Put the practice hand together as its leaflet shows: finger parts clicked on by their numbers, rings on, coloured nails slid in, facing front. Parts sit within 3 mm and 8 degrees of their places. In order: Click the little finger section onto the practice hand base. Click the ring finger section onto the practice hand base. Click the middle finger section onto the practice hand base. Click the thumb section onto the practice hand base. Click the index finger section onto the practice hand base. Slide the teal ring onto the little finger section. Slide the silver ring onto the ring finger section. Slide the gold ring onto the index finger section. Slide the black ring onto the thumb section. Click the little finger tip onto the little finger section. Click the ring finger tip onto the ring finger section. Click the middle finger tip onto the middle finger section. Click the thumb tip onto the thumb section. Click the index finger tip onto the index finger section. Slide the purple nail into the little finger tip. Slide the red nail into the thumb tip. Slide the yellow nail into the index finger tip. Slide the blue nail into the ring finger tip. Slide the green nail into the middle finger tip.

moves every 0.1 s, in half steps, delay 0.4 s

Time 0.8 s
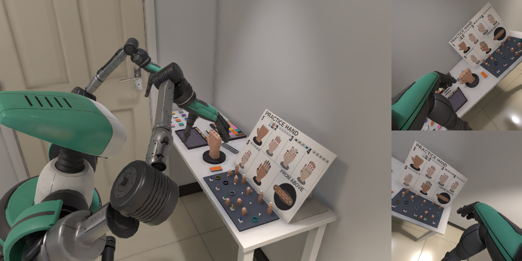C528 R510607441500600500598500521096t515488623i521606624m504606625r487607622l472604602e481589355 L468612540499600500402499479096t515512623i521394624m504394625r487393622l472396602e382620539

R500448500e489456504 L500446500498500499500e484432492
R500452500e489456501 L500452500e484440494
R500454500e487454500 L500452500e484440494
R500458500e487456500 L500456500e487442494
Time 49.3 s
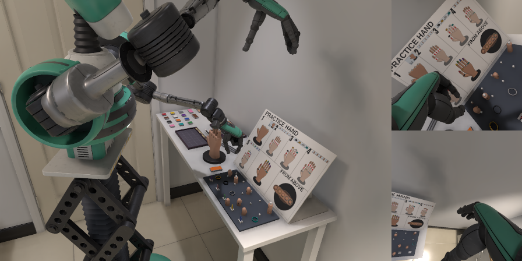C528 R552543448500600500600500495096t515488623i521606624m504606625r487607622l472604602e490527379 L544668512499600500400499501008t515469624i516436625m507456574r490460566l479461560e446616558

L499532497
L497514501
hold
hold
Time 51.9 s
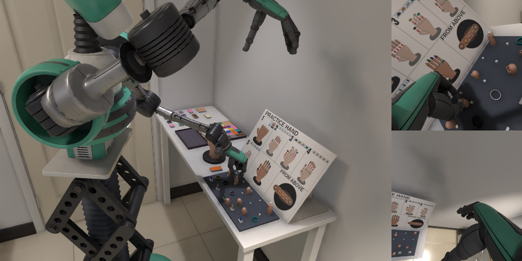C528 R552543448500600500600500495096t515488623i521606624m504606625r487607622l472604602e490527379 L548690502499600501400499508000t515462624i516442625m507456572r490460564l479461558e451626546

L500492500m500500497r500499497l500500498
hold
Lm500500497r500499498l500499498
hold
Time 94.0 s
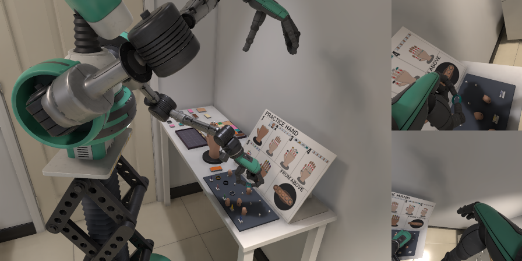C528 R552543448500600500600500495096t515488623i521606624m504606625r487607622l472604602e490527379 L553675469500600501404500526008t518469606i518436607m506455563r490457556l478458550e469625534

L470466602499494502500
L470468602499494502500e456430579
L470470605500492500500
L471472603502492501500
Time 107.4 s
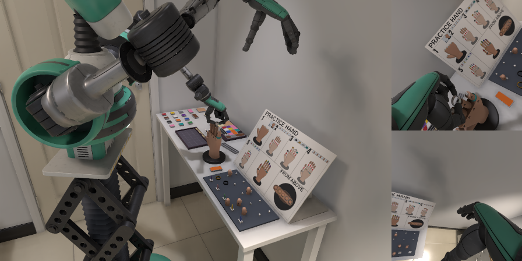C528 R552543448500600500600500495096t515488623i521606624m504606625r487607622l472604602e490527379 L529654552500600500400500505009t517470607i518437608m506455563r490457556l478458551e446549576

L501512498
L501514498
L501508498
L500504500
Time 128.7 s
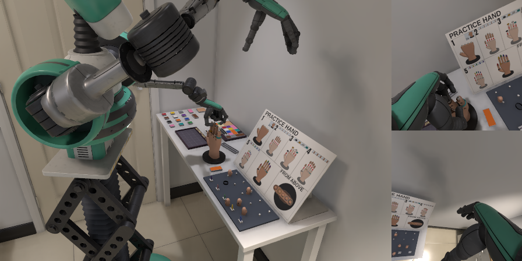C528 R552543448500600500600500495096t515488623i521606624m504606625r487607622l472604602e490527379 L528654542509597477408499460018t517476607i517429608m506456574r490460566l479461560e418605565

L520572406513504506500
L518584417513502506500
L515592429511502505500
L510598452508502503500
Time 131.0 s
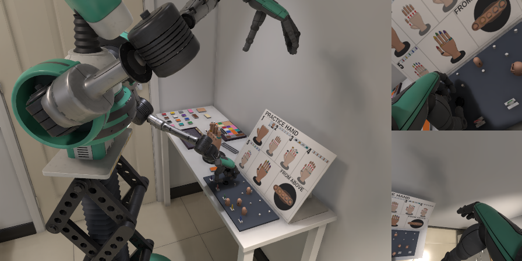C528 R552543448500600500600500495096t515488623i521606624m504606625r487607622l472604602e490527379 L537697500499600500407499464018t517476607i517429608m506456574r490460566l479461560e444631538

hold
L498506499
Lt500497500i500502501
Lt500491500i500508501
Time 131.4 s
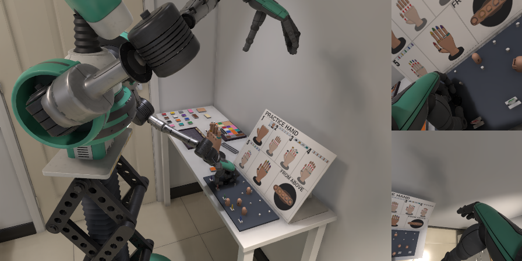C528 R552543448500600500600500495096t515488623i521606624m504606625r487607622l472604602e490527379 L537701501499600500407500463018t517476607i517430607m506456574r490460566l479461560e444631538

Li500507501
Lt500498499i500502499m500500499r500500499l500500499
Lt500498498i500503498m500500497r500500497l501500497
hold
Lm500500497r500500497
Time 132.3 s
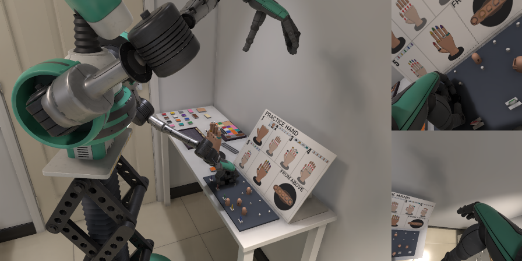C528 R552543448500600500600500495096t515488623i521606624m504606625r487607622l472604602e490527379 L538701501500600500407500463008t517469605i518434606m506456572r490460564l479461558e444632537

L500484500t500496499m500500497l500500498
Li500504499m500500497r499499497
Lt500496499m500500497l500499498
hold
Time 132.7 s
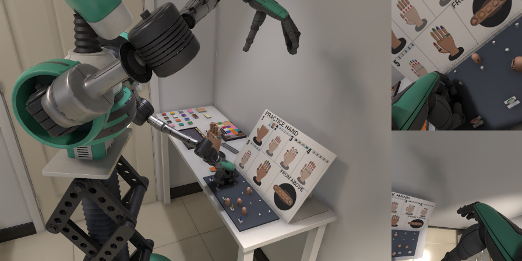C528 R552543448500600500600500495096t515488623i521606624m504606625r487607622l472604602e490527379 L537700501499600500407499463008t518469606i518436607m506456568r491460561l480461555e444631538

Lm500499498r500499499
L500488500
L500466500r500498499l500499499
L498438503
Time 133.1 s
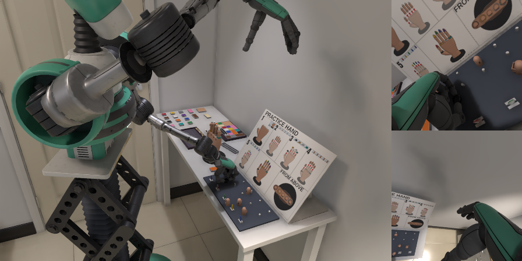C528 R552543448500600500600500495096t515488623i521606624m504606625r487607622l472604602e490527379 L537698501499600500407499463007t518469606i518436607m507456565r490459558l479461553e444631538

L497412508
L494398520
L489394538e496470550
L485400557e490460560
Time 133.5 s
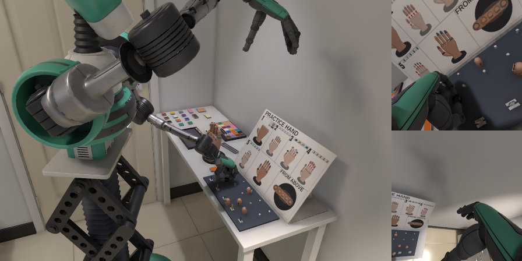C528 R552543448500600500600500495096t515488623i521606624m504606625r487607622l472604602e490527379 L537695501499600500407499463008t518469606i518436608m506455563r490458557l479460551e444631539

L480406571e482452565
L478418581500498500500e472446565
L476430592
L475440598502496501500
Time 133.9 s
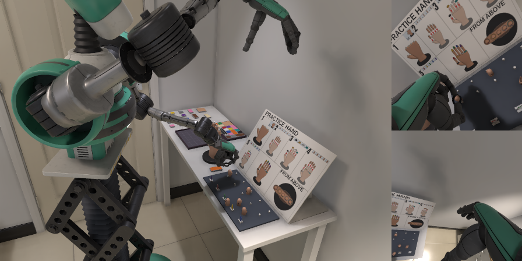C528 R552543448500600500600500495096t515488623i521606624m504606625r487607622l472604602e490527379 L537679504500600500407500463008t518469606i518436608m506455563r490457556l478459551e443627546

L472448601
L473458604
L474466607500498500500
L473478611
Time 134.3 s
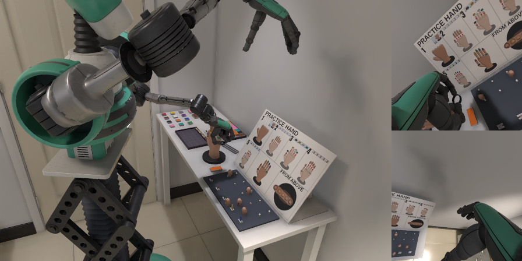C528 R552543448500600500600500495096t515488623i521606624m504606625r487607622l472604602e490527379 L532660521500600500408500462008t518469606i518436608m506455563r490457556l478459551e437616559

L472490613500496500500
L473510611
L476534603500496500500e457496489
L482560579
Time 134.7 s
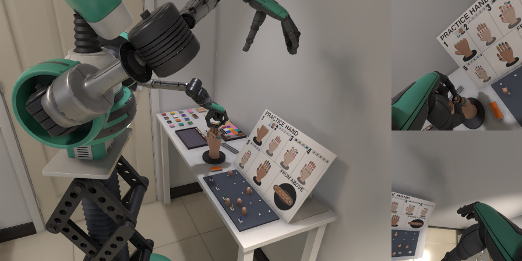C528 R552543448500600500600500495096t515488623i521606624m504606625r487607622l472604602e490527379 L527652539500600500408500460008t518469606i518436608m506455563r490457556l478459551e426605567

L491582544
L496584514
L499570502
L499542497
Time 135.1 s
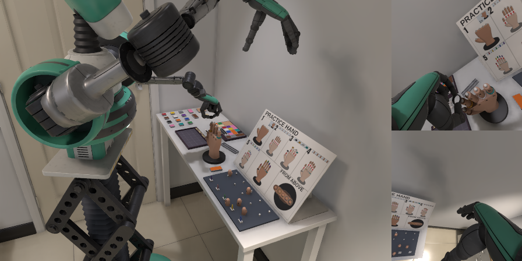C528 R552543448500600500600500495096t515488623i521606624m504606625r487607622l472604602e490527379 L521653564500600500409499458008t518469606i518436608m506455563r490457556l478459551e415603565

L500520500
L500504500i501505498l500499500
hold
hold
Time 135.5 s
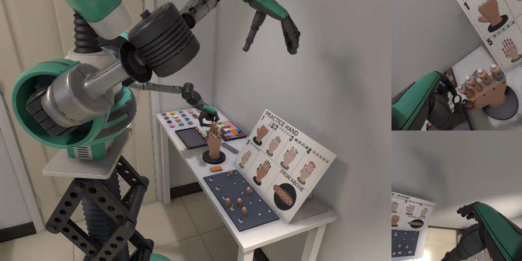C528 R552543448500600500600500495096t515488623i521606624m504606625r487607622l472604602e490527379 L520668570499600500409499458008t518469606i518436608m506455563r490457556l478459551e414606563

hold
L499508497
L499516497
L499516497
hold
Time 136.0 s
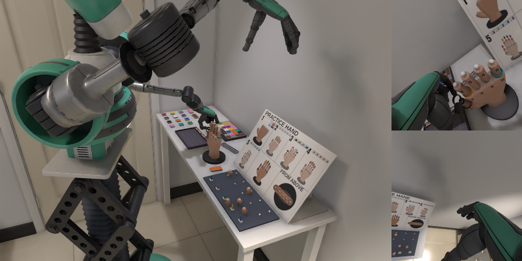C528 R552543448500600500600500495096t515488623i521606624m504606625r487607622l472604602e490527379 L520671570499600500409499458008t518469606i518436608m506455563r490457556l478458551e414607563

L500504500
hold
hold
hold
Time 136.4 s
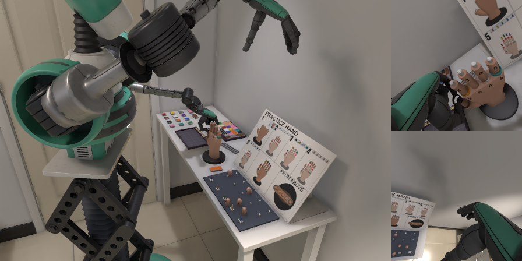C528 R552543448500600500600500495096t515488623i521606624m504606625r487607622l472604602e490527379 L520673569499600500409499458008t518469606i518436608m506455563r490457556l478458551e414608562

L500502500493498496500
L499508502484498492500
L497512501473500487500
L499512502465500484500e487482508
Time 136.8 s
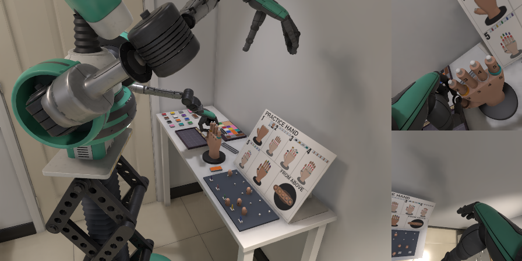C528 R552543448500600500600500495096t515488623i521606624m504606625r487607622l472604602e490527379 L520673569499600500409499458008t518469606i518436608m506455563r490457556l478458551e414608562

L498512503462500482500
L500512504463500483500
L500514504475498486500
L501516503
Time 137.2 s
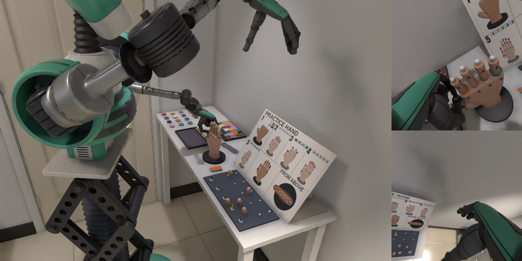C528 R552543448500600500600500495096t515488623i521606624m504606625r487607622l472604602e490527379 L520675569506599487410499457008t518469606i518436608m506455563r490457556l478458551e413607562

L498518499
L500518500
hold
hold
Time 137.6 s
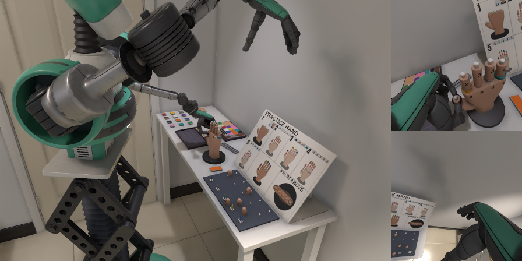C528 R552543448500600500600500495096t515488623i521606624m504606625r487607622l472604602e490527379 L520677569515593468410500457008t518469606i518437607m506455563r490457556l478458551e412604564

hold
hold
Lt499496500i500503500
Lt501503508i499495510m500500502
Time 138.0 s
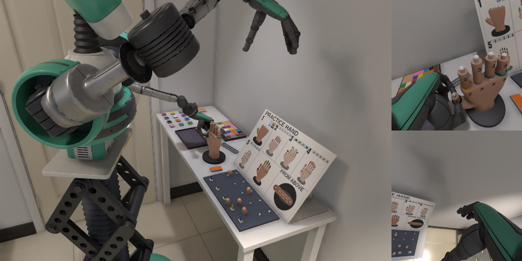C528 R552543448500600500600500495096t515488623i521606624m504606625r487607622l472604602e490527379 L520681569516593467410500457008t518469606i518437607m506455563r490457556l478458551e413605563

Lt498518517i497477518m500501505r500501502l500501501
Lt498535517i496465515m500501508r500502506l501502503
L497506498t496536512i499468507m500499507r500502508l501502507
Lt500526502m500500506l501501504
Lt499512497i501492498m500501504r500500504l500501503
Lt500507498i501495499r500500502l500500502
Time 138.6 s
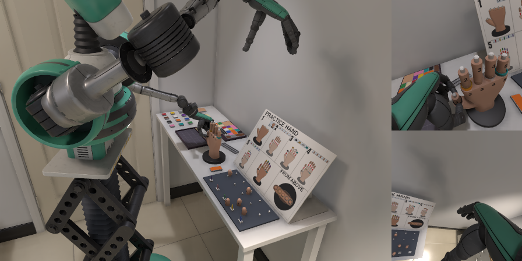C528 R552543448500600500600500495096t515488623i521606624m504606625r487607622l472604602e490527379 L520680569516593467410500457010t518470610i517434614m506455564r490457556l478458551e413605563

Li500496499r500500502
hold
Ll500500501
L500498500t500494501i500503501l500501501
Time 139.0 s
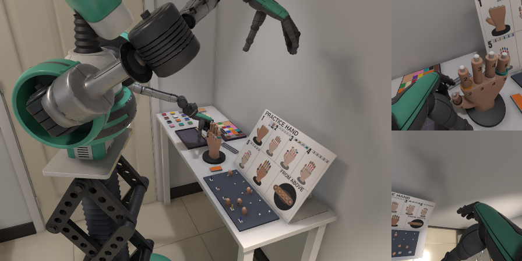C528 R552543448500600500600500495096t515488623i521606624m504606625r487607622l472604602e490527379 L520681569516593467410500457066t516508624i515398625m507456573r490459564l479460556e413605563

L500482500t500489501i500507501
L500460500t500488501i500512501
L499430497500502500500t500487500i500511500
L499408497t500487500
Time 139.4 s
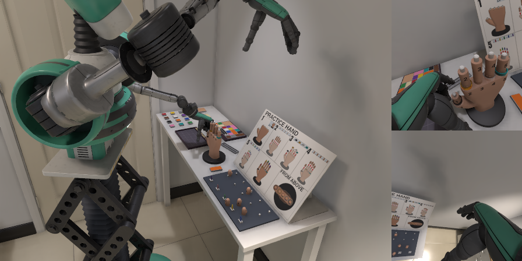C528 R552543448500600500600500495096t515488623i521606624m504606625r487607622l472604602e490527379 L520681569516593467410500457071t515512623i515395624m507457574r490459566l478460558e412605563

L500392496t500487500i500508499
L502390494t500486500i500512500e483490496
L505398474501502503500t500487500i500513500e492500495
L513414451503504502500t500490500i500513500
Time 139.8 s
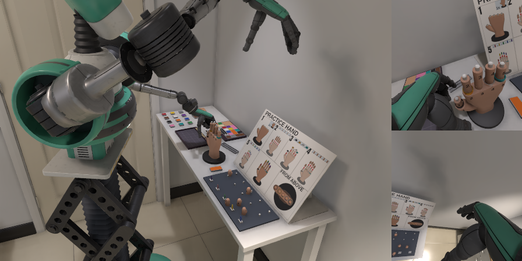C528 R552543448500600500600500495096t515488623i521606624m504606625r487607622l472604602e490527379 L520674569516593467410500457052t515499624i515408626m507457574r490459566l478461559e410603564

L521440420507506504500t500492500i500512500
L526464400508508505500t500502500i500501500
L529484390508508505500t500497499i500505499m500500499r500500498l501499499
L527494389509508504500t500499500i500503500m500499500r500501500l501500500
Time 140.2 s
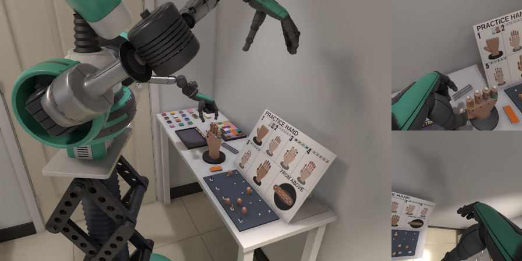C528 R552543448500600500600500495096t515488623i521606624m504606625r487607622l472604602e490527379 L520652567516593467410500457029t515483624i515420625m507457574r490459566l478461559e407600564

L527502389509508504500t500496500e570488529
L527506389509508504500t500497500i500503500m500500501r500500501l500500501e586482529
L527510391509506504500t500498500e598482525
L527512396508506503500t499500500i499500500e599498509
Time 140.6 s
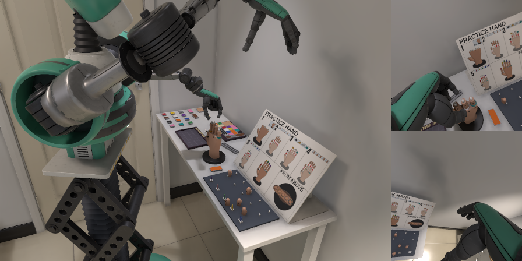C528 R552543448500600500600500495096t515488623i521606624m504606625r487607622l472604602e490527379 L525644549511595472408499461021t515479624i515427625m507457574r490459566l478461559e413600566

L526518400508506503500t500499500i500501500e592534483
L526522398508506503500t500495499i500505499m500500498r500500498l500500499e583574453
L528524391508506503500t500501500i500499500m499500500r499500500l501500500
L528528391509508504500t500497499i500503499m500500499r500500499
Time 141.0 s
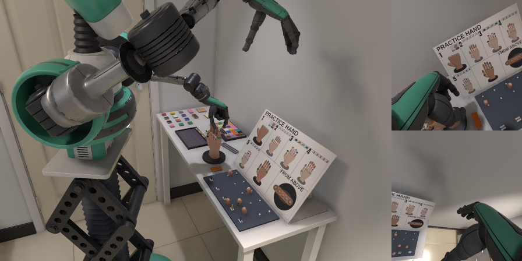C528 R552543448500600500600500495096t515488623i521606624m504606625r487607622l472604602e490527379 L531645527508597478406500466015t515474624i515432625m507457574r490460566l479461559e429597572

L528532391509508504500t500501501i500498501m500500501r500500501l500500501
L526536393508508503500t500498500i500502500
L527540396508508503500t501495499i501505499m500500498r500500498l500500498
L528546399509506501500t500501500i499500500m500500501r500500501l501500500
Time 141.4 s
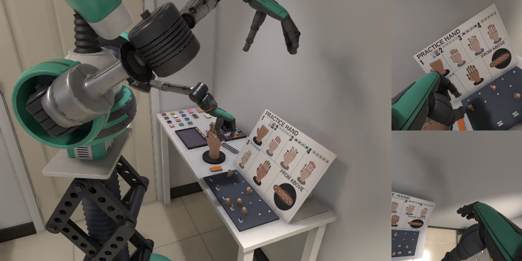C528 R552543448500600500600500495096t515488623i521606624m504606625r487607622l472604602e490527379 L535648509505598483405500469011t515472624i515434625m507457573r490460565l479461559e446609565

L525552402509506501500r500500501
L523558405509506501500r500500501l500500501
L522566412506506502500i500499500
L522576419506504502500e528512428
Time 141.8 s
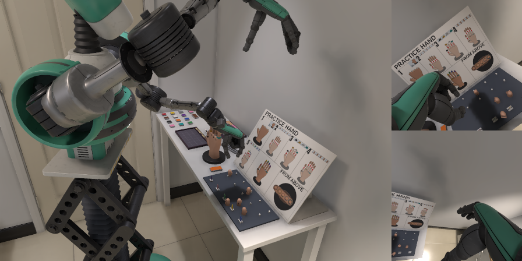C528 R552543448500600500600500495096t515488623i521606624m504606625r487607622l472604602e490527379 L541656485501600490403499475010t515471624i516435625m507457574r490460566l479461559e459622547

L518582435504504500500
L512584453504502500500
L506574473
L502560489
